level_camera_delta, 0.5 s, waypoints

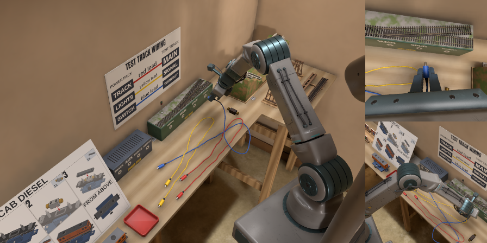R 135 991 1210, -36 88 30, 45 -12 88, 12. Camera 1104, 0 69 73, 100 0 0

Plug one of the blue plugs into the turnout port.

R524558562503520500489
